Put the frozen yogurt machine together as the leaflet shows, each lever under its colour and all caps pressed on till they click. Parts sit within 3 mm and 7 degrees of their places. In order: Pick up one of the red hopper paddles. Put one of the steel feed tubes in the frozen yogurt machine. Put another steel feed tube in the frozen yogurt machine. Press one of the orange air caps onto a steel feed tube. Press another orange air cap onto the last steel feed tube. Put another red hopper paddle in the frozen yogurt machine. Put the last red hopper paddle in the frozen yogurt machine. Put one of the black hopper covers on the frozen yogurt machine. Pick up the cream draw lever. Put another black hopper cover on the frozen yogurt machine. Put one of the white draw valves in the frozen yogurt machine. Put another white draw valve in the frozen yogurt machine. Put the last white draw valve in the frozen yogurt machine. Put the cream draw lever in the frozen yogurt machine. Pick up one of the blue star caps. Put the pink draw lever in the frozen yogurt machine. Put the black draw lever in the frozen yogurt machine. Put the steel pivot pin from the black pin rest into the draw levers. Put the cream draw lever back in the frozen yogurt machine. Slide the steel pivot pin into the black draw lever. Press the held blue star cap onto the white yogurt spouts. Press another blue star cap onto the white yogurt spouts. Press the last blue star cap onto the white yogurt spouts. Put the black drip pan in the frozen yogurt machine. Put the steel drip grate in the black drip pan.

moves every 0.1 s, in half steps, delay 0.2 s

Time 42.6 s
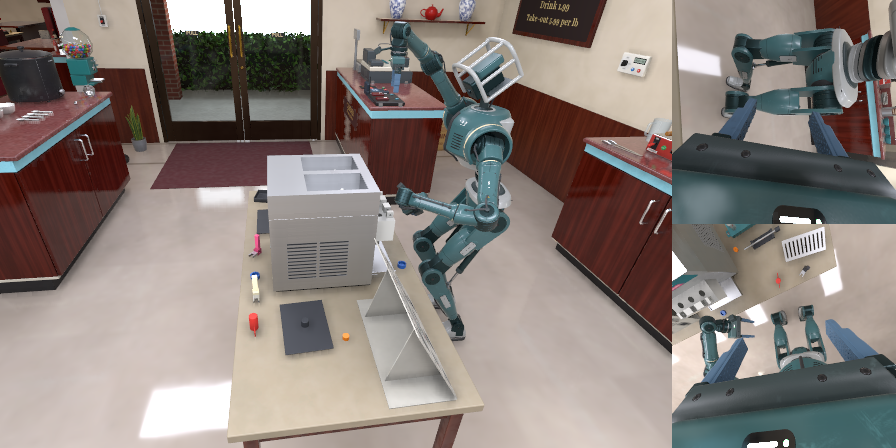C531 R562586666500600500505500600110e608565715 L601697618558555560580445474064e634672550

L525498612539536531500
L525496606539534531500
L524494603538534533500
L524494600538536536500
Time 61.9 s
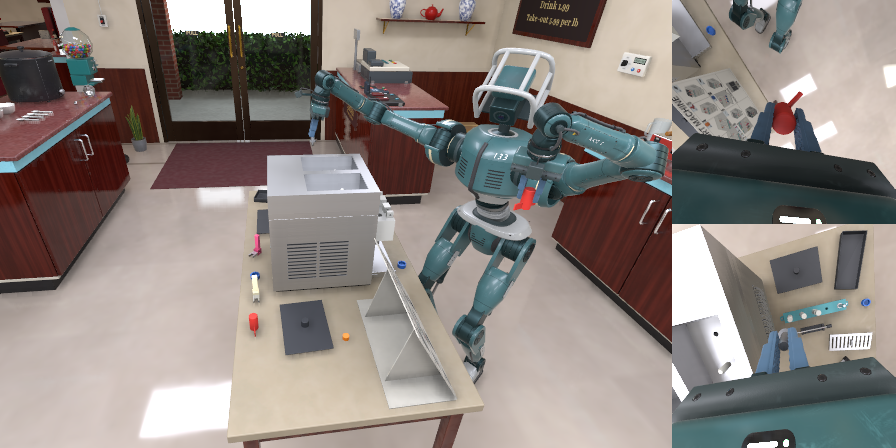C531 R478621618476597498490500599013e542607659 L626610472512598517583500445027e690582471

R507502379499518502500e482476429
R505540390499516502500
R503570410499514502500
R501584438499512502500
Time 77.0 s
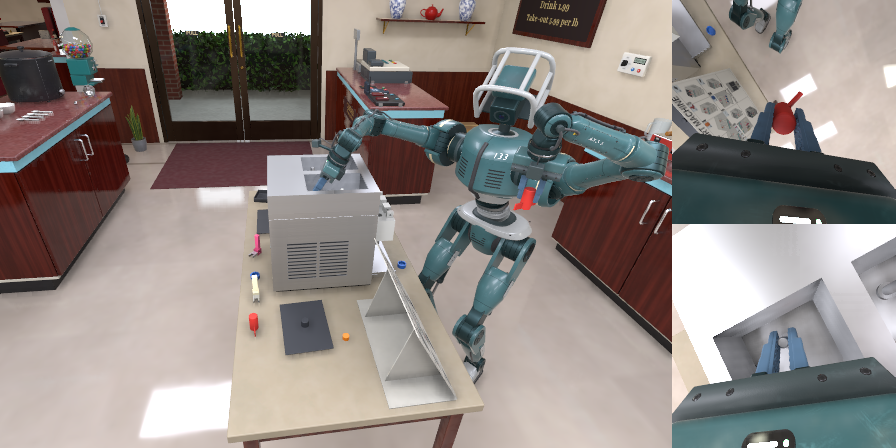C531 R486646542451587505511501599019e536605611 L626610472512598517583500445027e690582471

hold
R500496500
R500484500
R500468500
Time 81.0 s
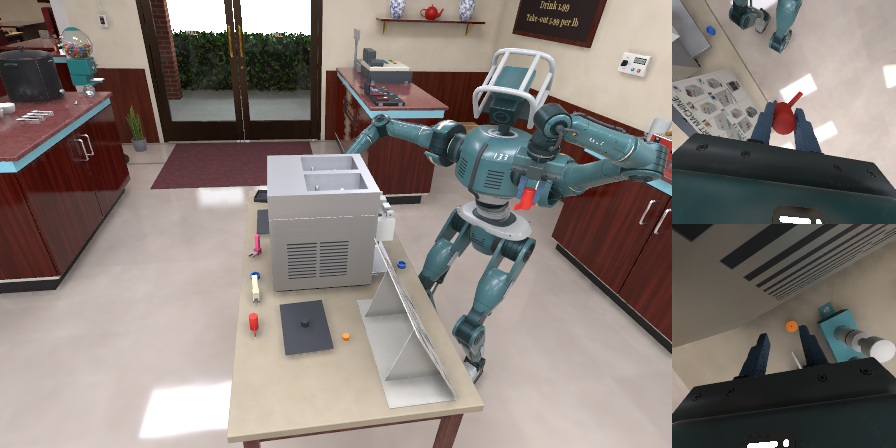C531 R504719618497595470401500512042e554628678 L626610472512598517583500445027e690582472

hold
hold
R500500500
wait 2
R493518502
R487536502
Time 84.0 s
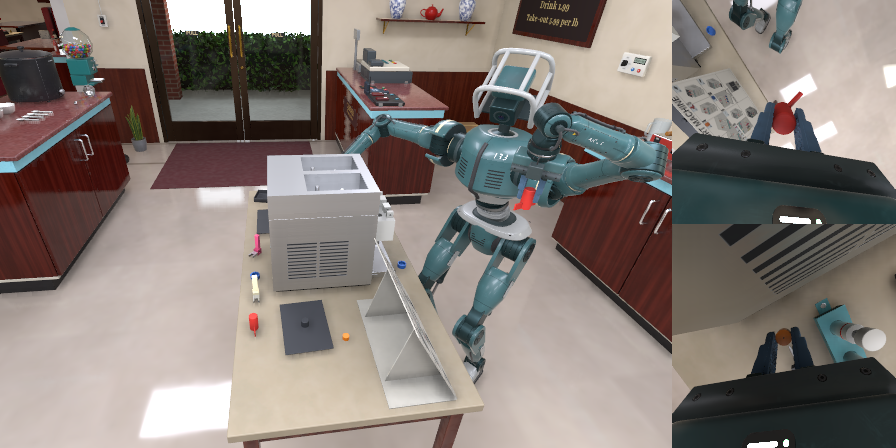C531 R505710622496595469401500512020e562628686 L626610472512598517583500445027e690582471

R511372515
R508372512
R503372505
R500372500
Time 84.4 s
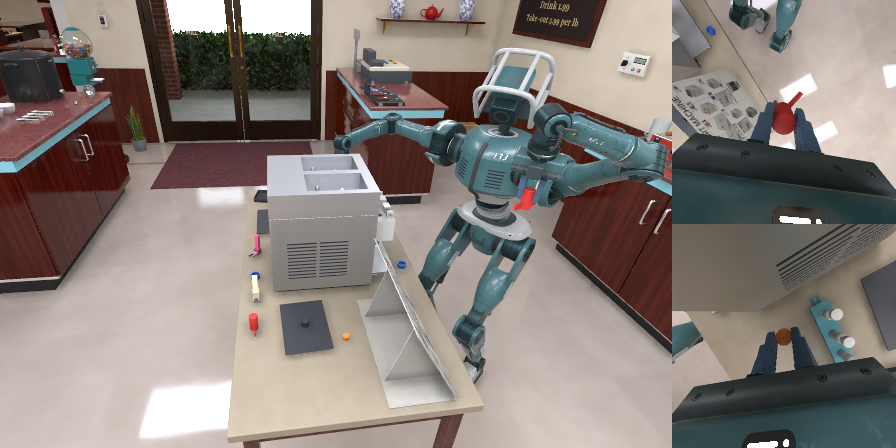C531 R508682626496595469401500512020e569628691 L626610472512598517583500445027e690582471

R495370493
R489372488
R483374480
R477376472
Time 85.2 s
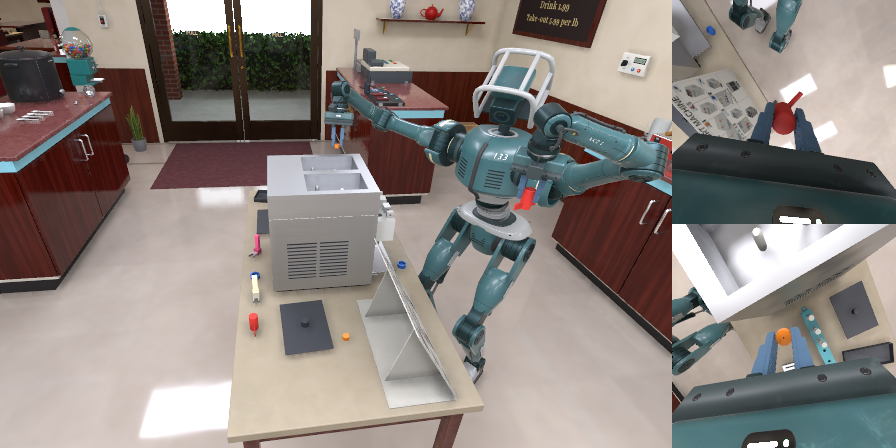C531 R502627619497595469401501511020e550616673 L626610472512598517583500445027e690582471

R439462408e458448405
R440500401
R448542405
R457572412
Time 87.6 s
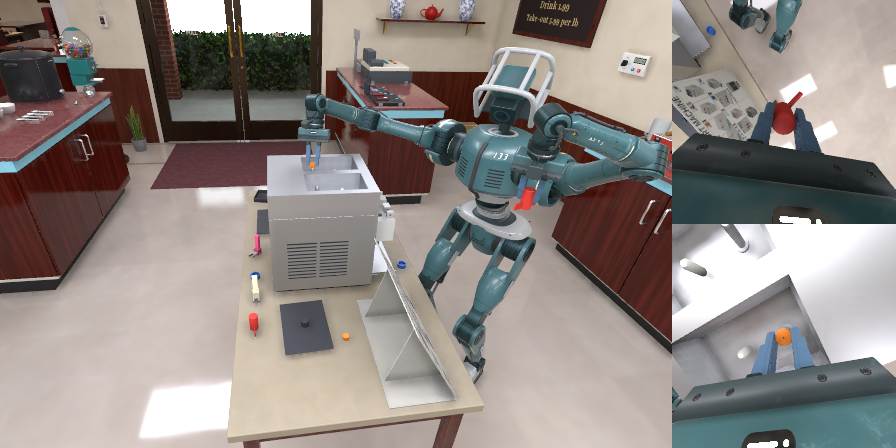C531 R481638580497595469401500511020e536613645 L626610472512598517583500445027e690582471

R500510500
R500510500
R500510500
R500510500
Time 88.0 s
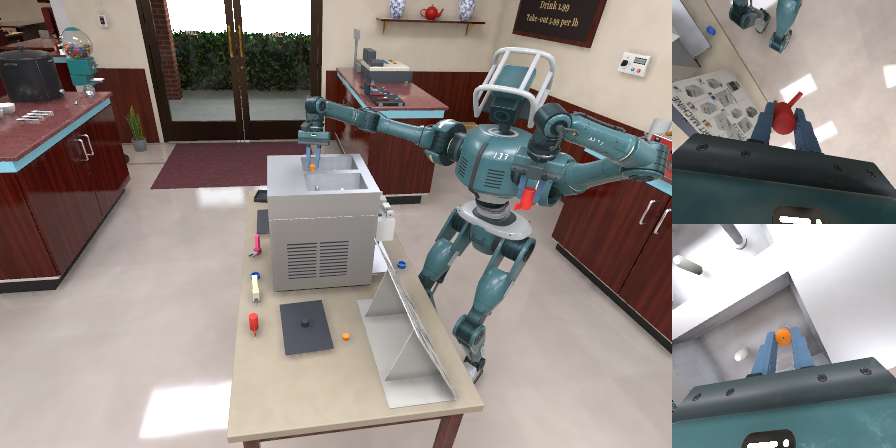C531 R482641580497595469401500511020e536614646 L626610472512598517583500445027e690582471

R500514500
R500514500
hold
hold
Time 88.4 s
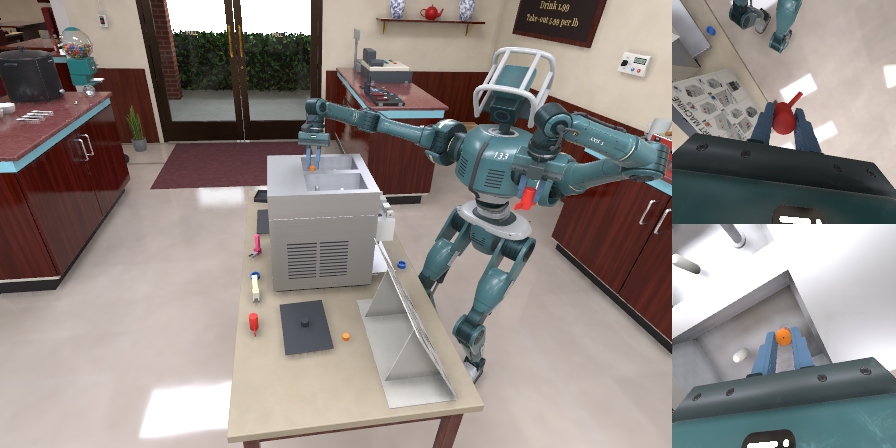C531 R482641580496595469401500511020e536614646 L626610472512598517583500445027e690582471

R500508500
R500502500501500498515
R500500500501500498512
hold
hold
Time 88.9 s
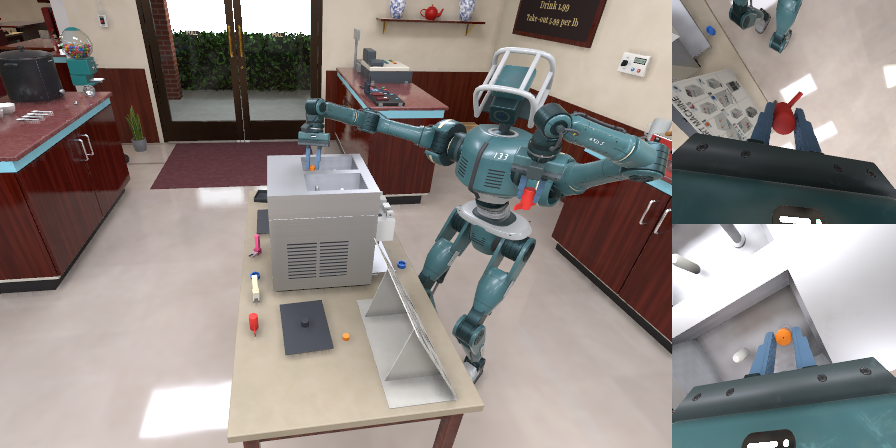C531 R481641580497595469401500511032e536614646 L626610472512598517583500445027e690582471

R500496500
R500484500
R498468499500500500510
R498448499
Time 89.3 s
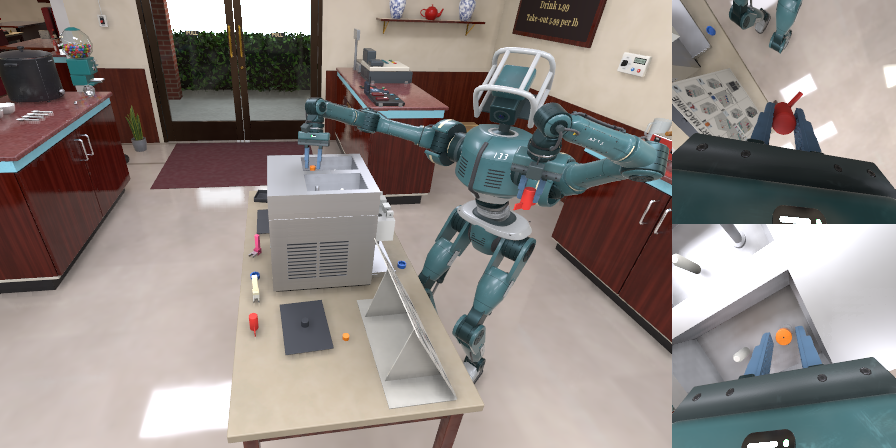C531 R481640580497595469401501511032e536613645 L626610472512598517583500445027e690582471

R500438500
R501448498
R500466500
R500484500
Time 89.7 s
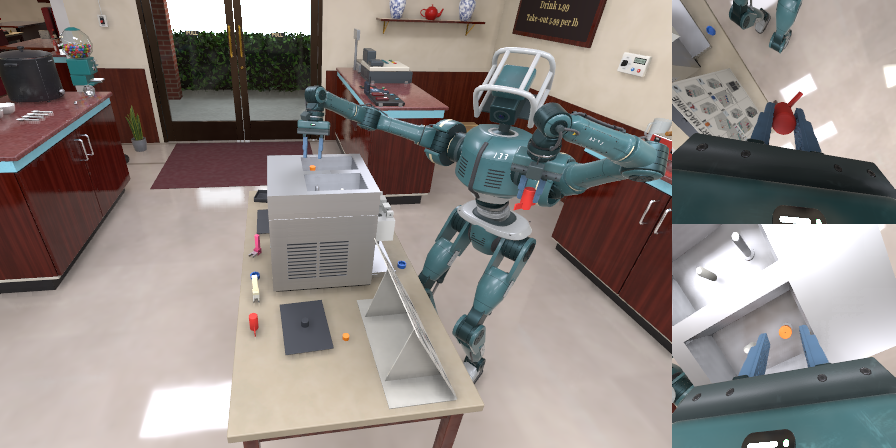C531 R481628580497595469401500511042e536609641 L626610472512598517583500445027e690582471

hold
R500500500
hold
B499500501
B494504508
B485512522
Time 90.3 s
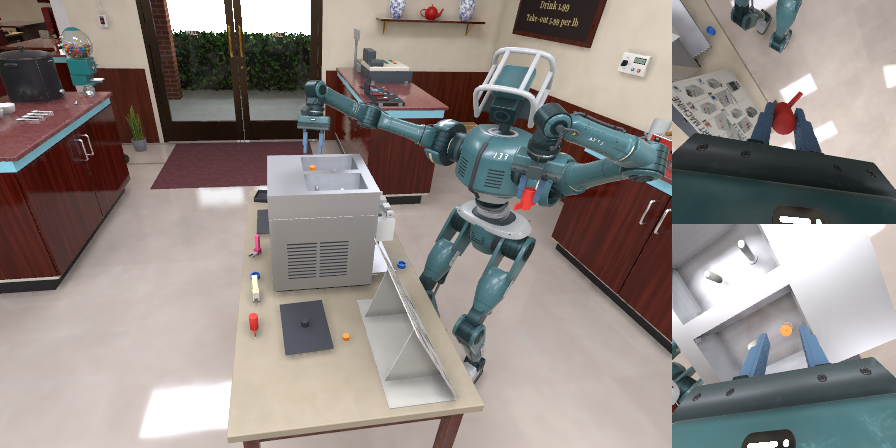C531 R481626580497595469401500511042e536607640 L626610472512598517583500445027e690582471

B474520537
B466525548
B462527554
B463527554
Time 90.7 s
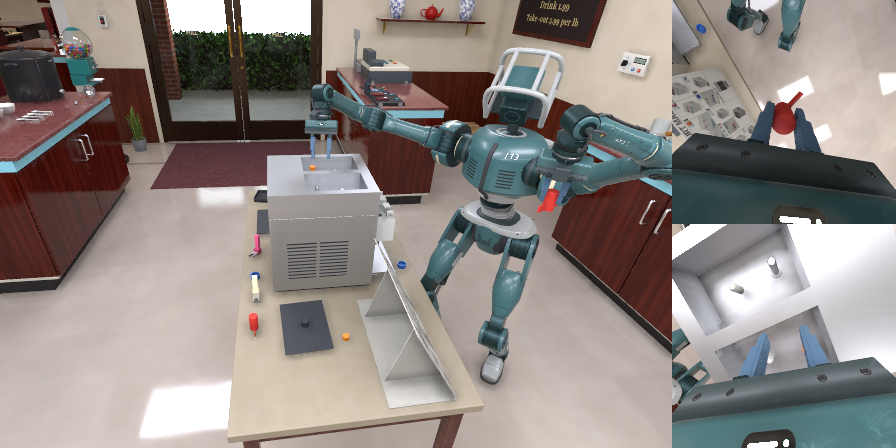C531 R496626563500595469400501501042e543607628 L650610470510598518588500453027e714582476

B467524547
B475519537
B485512523
B495504509
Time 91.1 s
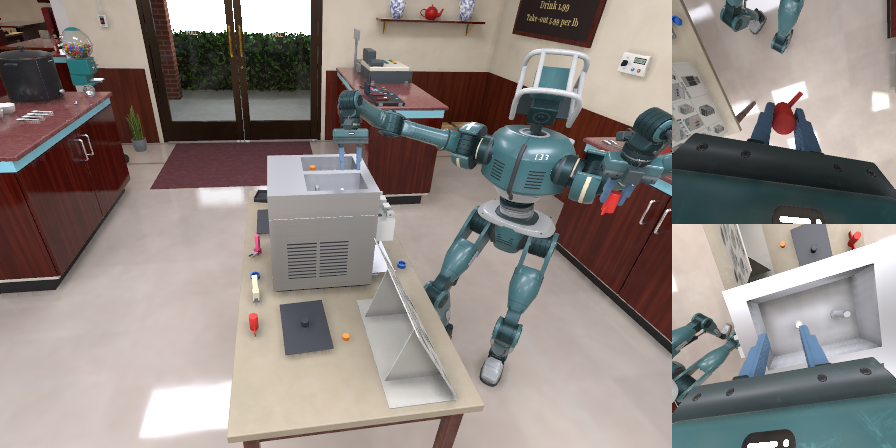C531 R519626542504595470401500487042e557607613 L686610472507598520594500467027e748582487

B504501503
B511503505
B517507511
B522510516
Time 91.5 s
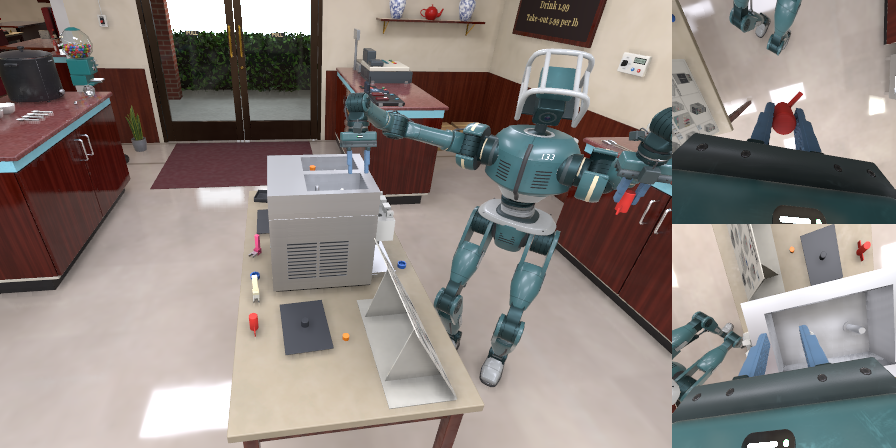C531 R521626537505595469401501485042e557608608 L689610471507598519595499469027e751582487

B527512520
B532514523
B538517527
B543519530
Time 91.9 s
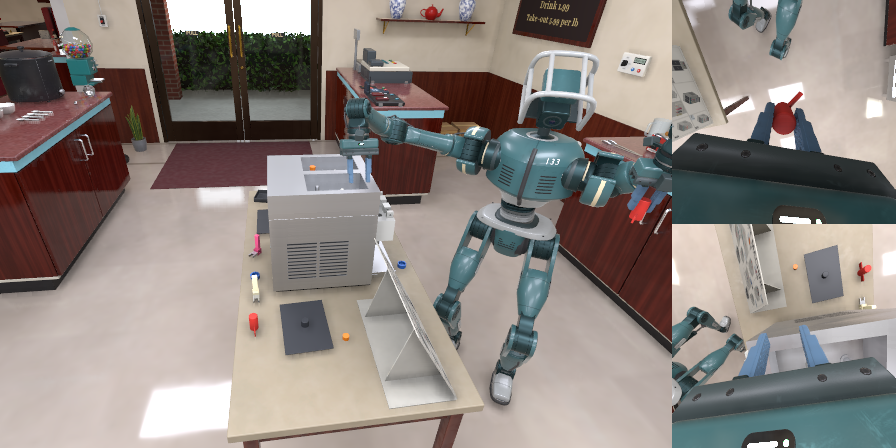C531 R522626515507595470402500479042e554608588 L694610459506598520597500474027e754582479

B548522534
B551524536
B554525539
B558526541
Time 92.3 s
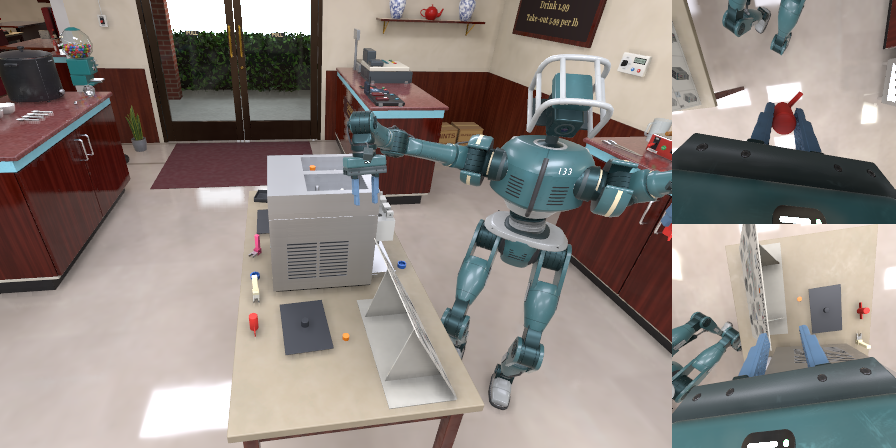C531 R526626476510595471405501469042e551608553 L703610438504598520599500484027e761582464

B560527543
B562528544
B564529545
B565530546
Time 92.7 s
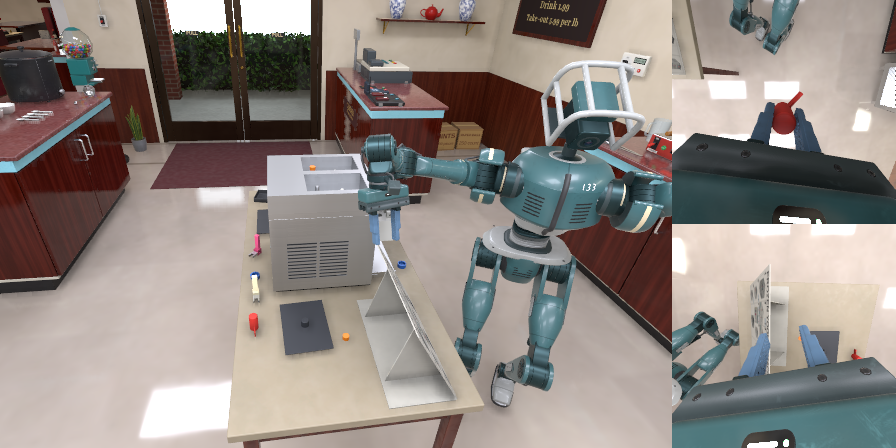C531 R536626434513595472409501458042e551607519 L716610416501598521600500496027e769582451

B565531547
B565530547
B565530546
B564529545
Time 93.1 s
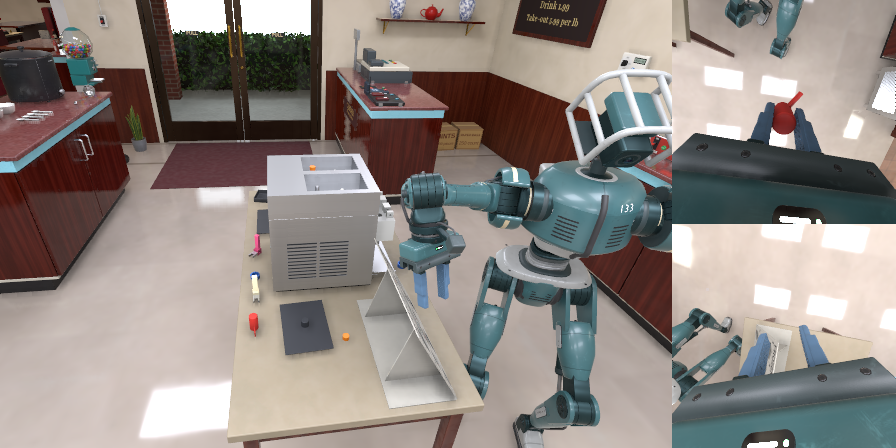C531 R557626377518595475417501444042e560607457 L738610388498598521599500512027e787582428

B562528544
B560527543
B556526540
B553524537
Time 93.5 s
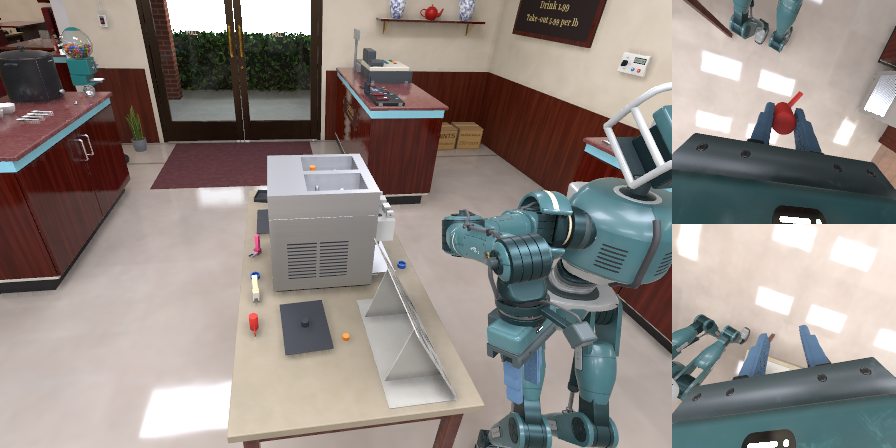C531 R582626331521595477425501434042e574607411 L760610366495598520597500525027e802582414

B550522535
B546520533
B541518529
B536516525
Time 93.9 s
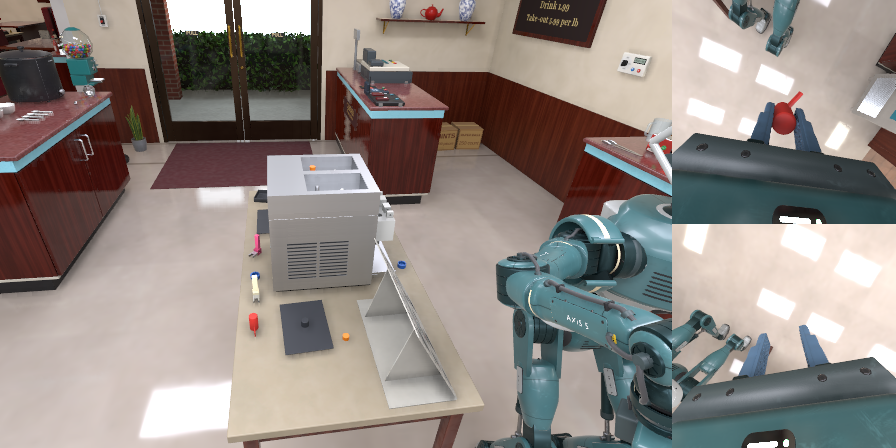C531 R607626297523595480433501426042e590607376 L779610352493598520593500536027e817582403

B531514522
B526511518
B520508514
B514506510
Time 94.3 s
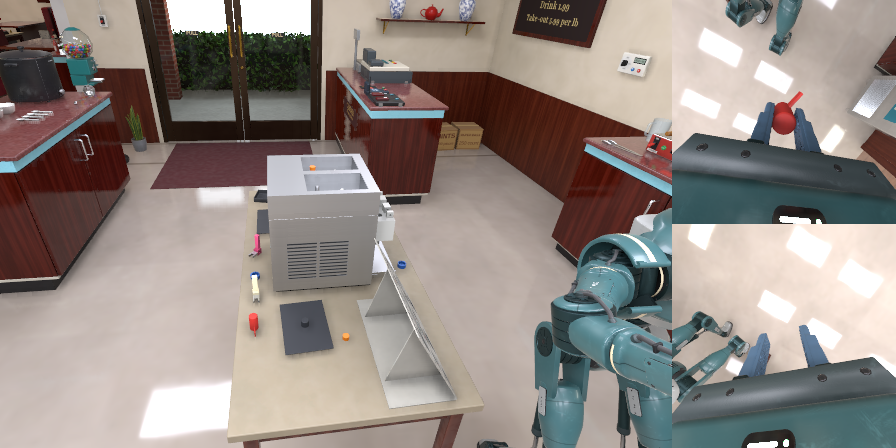C531 R624626277524595482438501421042e602607355 L793610344491598519591500542027e826582398

B508504506
B503501501
B503499497
B508497492
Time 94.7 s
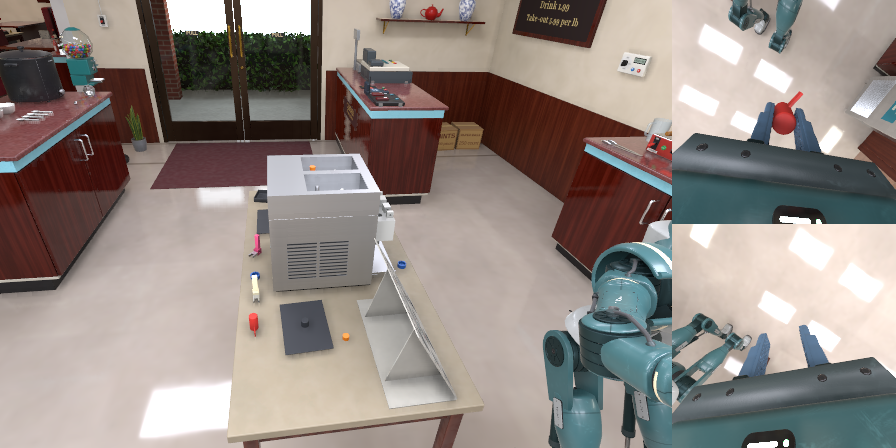C531 R630626272525595482440500420042e606607349 L797610341491598519590500544027e829582396

B513496487
B518494482
B523493478
B528492474
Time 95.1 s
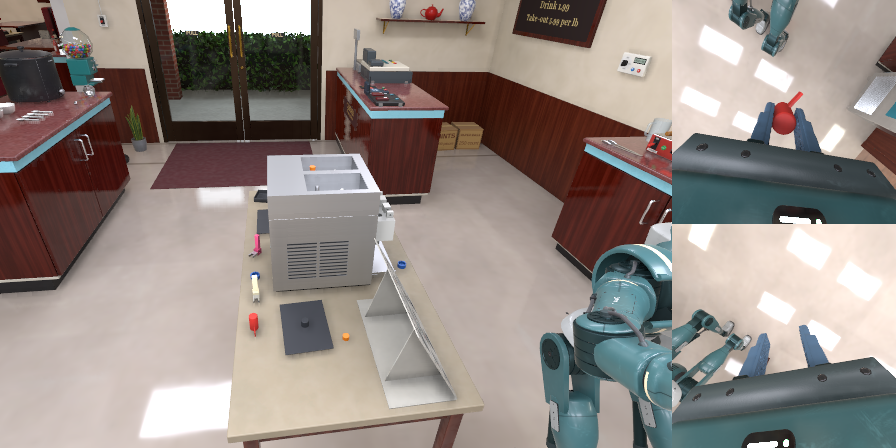C531 R623626270524595481437500422042e602608348 L792610333492598519592500540027e827582387

B532490469
B535488465
B539487461
B543486457
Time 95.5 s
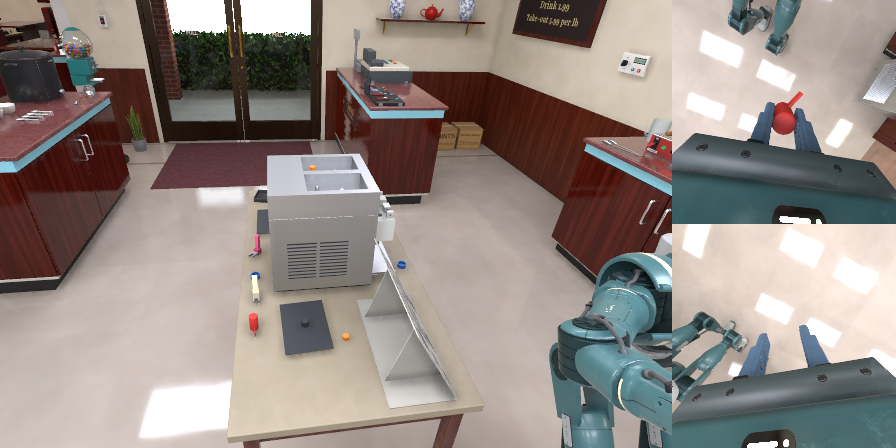C531 R606626265522595479430500429042e592608344 L781610312494598520595500532027e820582362

B547484453
B551483449
B554482447
B556480444
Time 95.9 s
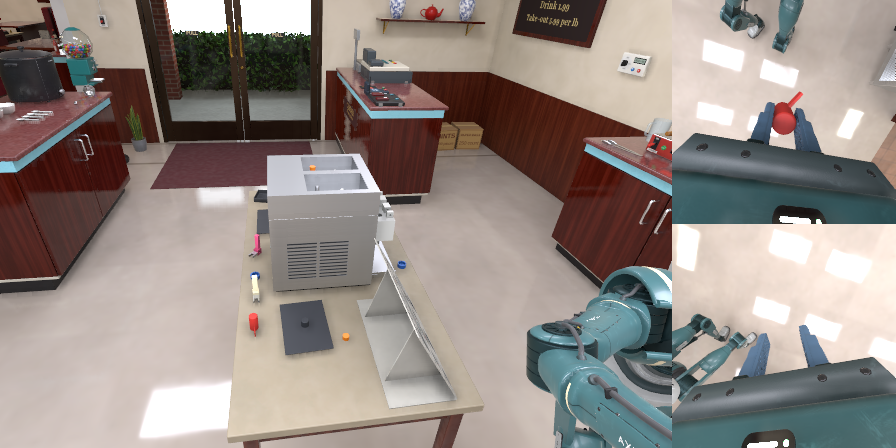C531 R580626260519595476421500439042e578608341 L760610282497598521598500518027e806582326

B559479441
B561478439
B564477436
B565477434
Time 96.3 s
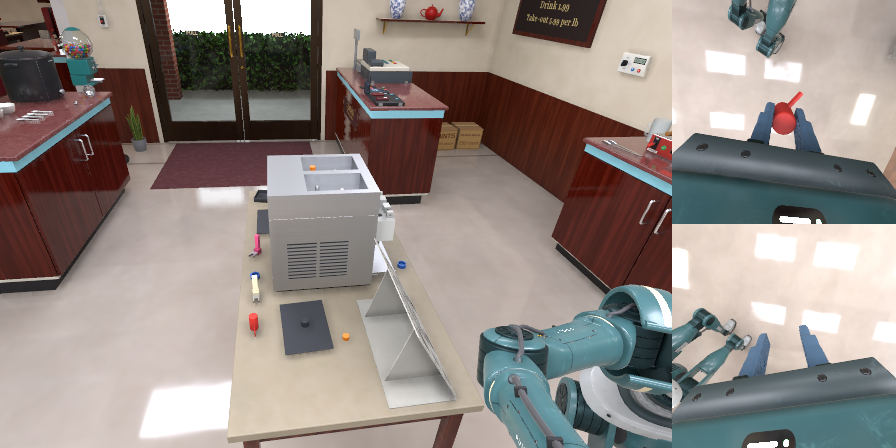C531 R546626260514595473411500454042e558608339 L727610250500598521600500500027e780582284

B566476433
B568475432
B569475431
B569475430
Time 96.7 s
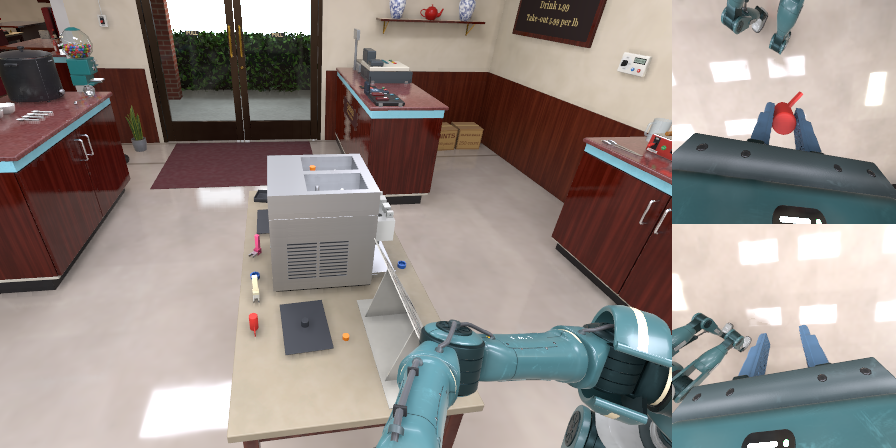C531 R509626267508595470404500474042e536608342 L683610220505598520598500480027e742582243

B569475431
B569475431
B569475430
B569475431
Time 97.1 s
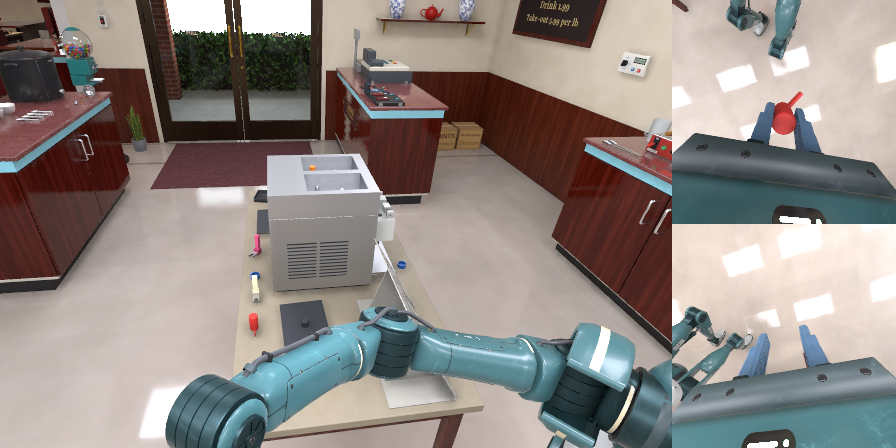C531 R471626282502595469400500495042e515608350 L632610199509598519591500459027e695582209

B568476432
B566476433
B564477436
B562478438
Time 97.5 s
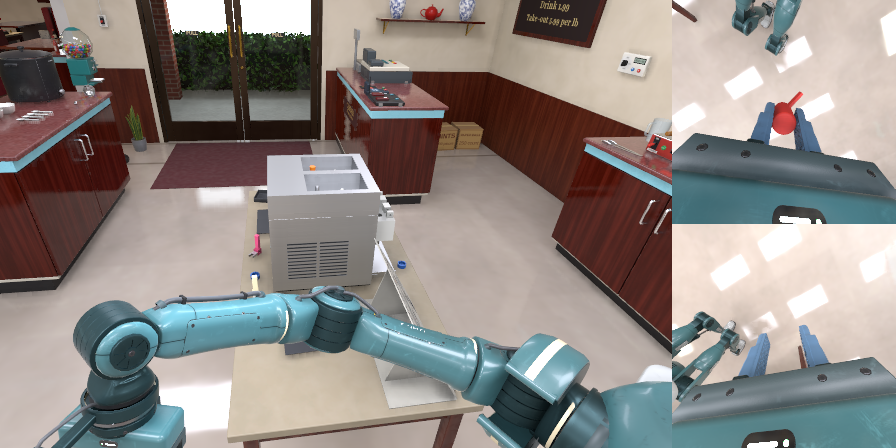C531 R439626304496595470401500516042e496608362 L579610189513598517581500441027e642582186

B560479440
B557480442
B555481445
B552482448
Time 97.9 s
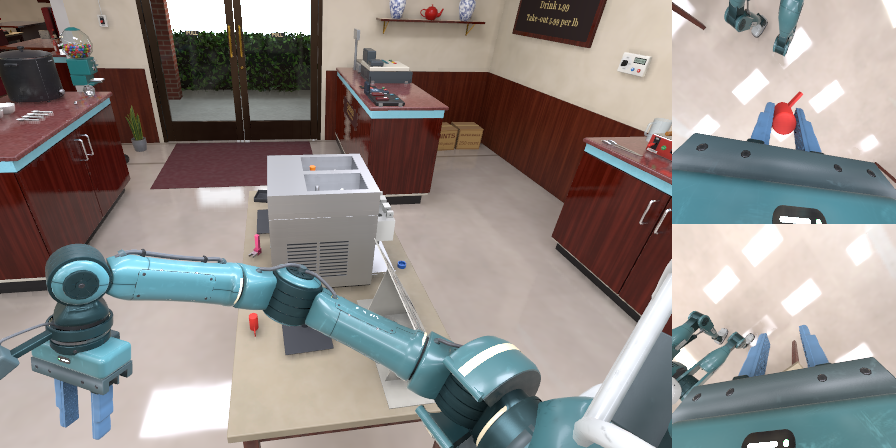C531 R417626326491595471405500532042e484608372 L537610190515598514570500429027e605582178

B550483451
B546485454
B541487459
B537488463
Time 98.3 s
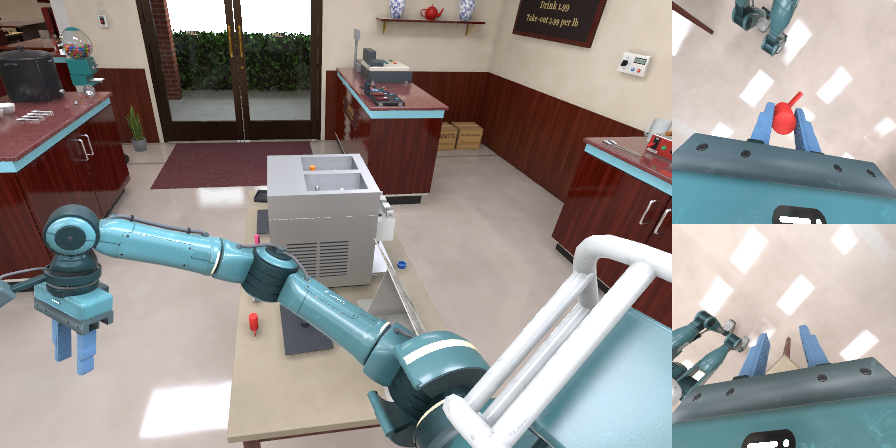C531 R398626353486595473412501548042e471608388 L492610198518598512557499418027e551582174

B534489467
B529490471
B525492475
B520494480
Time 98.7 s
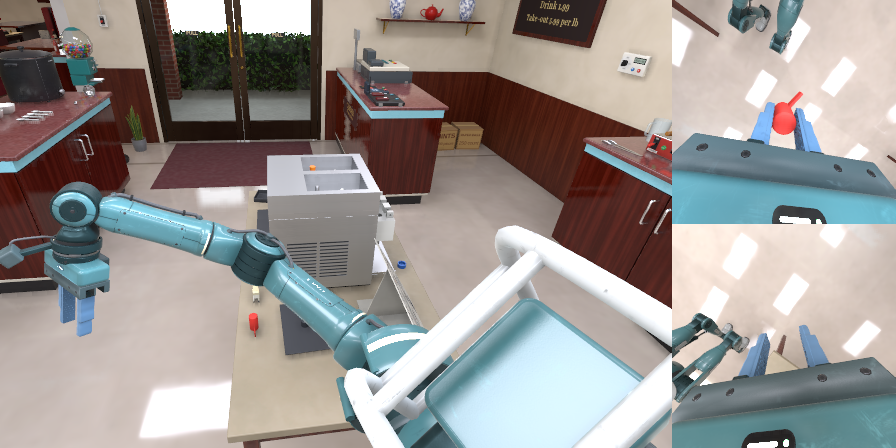C531 R389626370483595474417501556042e465608398 L467610207519598510548499412027e523582177

B516495485
B511497489
B506498493
B503500497
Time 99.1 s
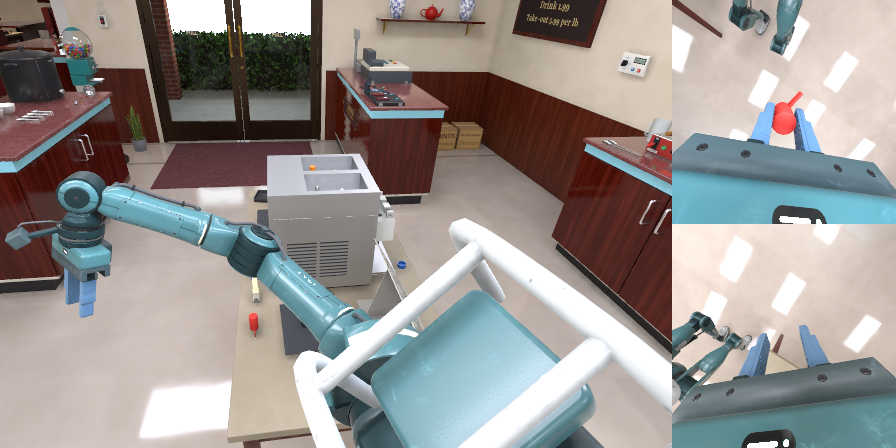C531 R386626378482595475420501560042e463608402 L456610211519598509544500410027e511582179

B504502496
B509505490
B516507484
B523509478
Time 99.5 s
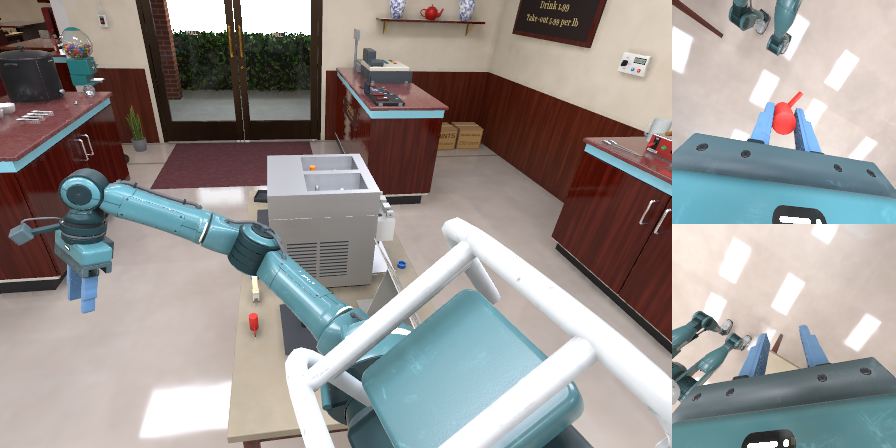C531 R386626380481595475421500561042e463608403 L453610212519598509542500409027e507582179

B528512472
B533514466
B538516461
B543518456
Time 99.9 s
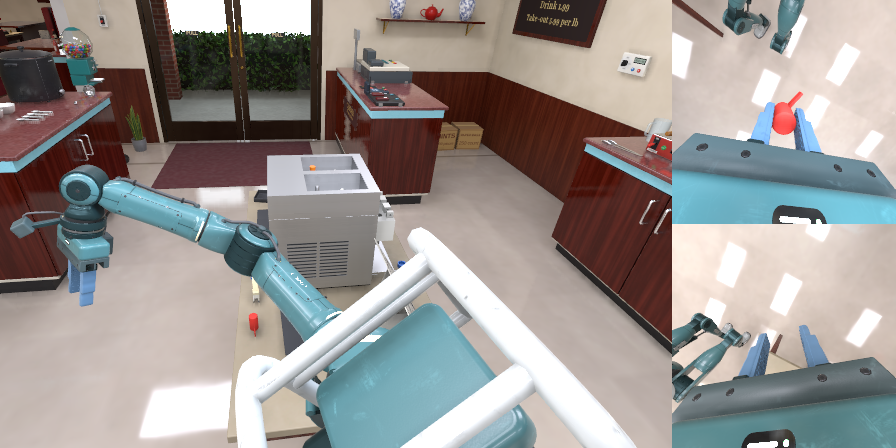C531 R382626387479595477427500568042e461608403 L434610213520598507534500406027e485582175

B547520452
B551521448
B555522444
B558523441
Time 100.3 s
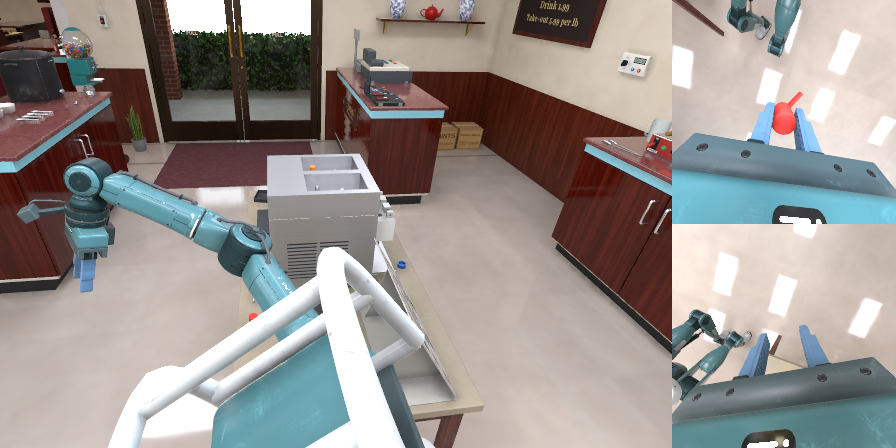C531 R377626398476595480438500578042e458608402 L403610219520598504520500402027e448582174

B561524438
B563525436
B565526434
B566526433
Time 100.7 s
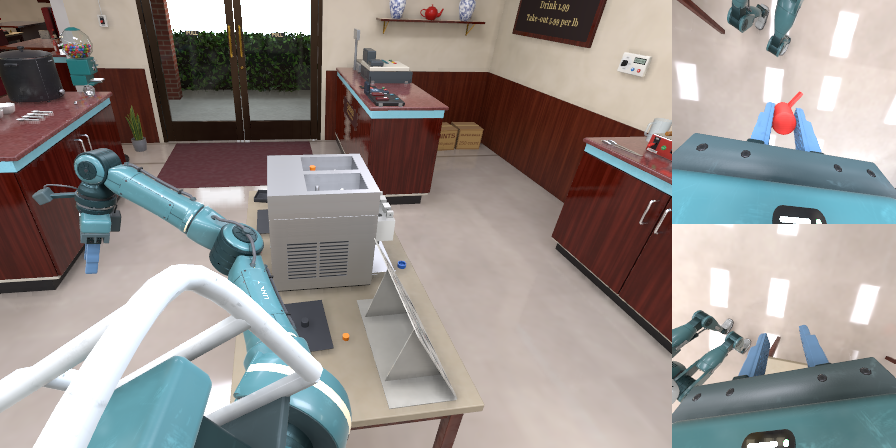C531 R373626413473595485453500588042e453608402 L366610232521598500501500400027e401582180

B567526431
B568526431
B567526432
B566526433
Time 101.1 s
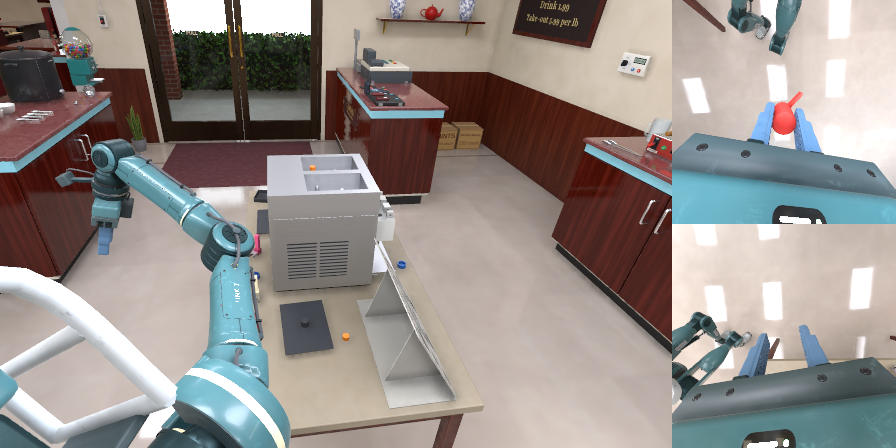C531 R373626431470595491473500596042e449608403 L328610255521598496480500402027e351582197

B564526435
B562525437
B560524439
B557523442
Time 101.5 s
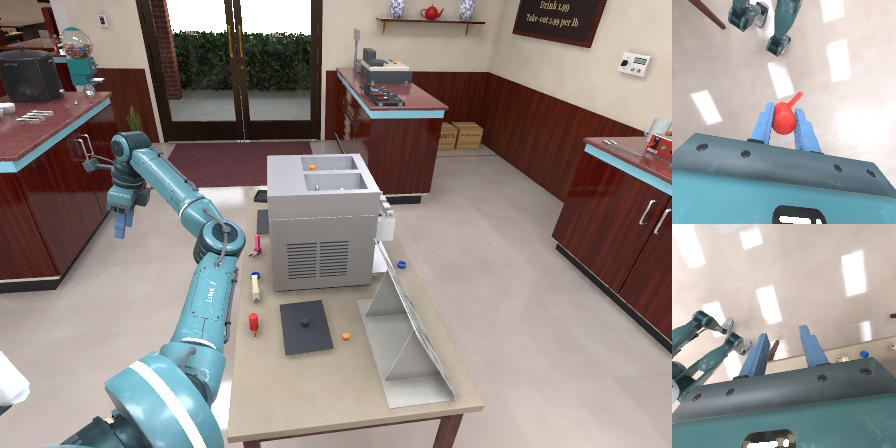C531 R376626447469595497493500600042e445608405 L296610285519598492461500408027e308582222

B554522445
B550520449
B546519453
B541517458
